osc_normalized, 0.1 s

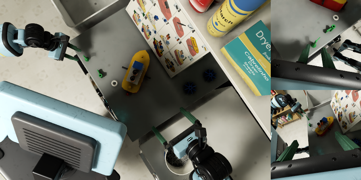R 458 -144 317, 5 80 -60, 97 -18 -16, 110. L 374 332 82, 31 -51 -80, -85 -53 1, 34. Base. Camera 405 -33 1069, 5 6 -100, 73 -69 0

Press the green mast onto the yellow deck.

[0.000, 0.000, 0.000, 0.000, 0.000, 0.000, -1.00, 0.016, -0.025, -0.055, -0.001, 0.001, -0.010, 0.39, 0.000, 0.000, 0.000]
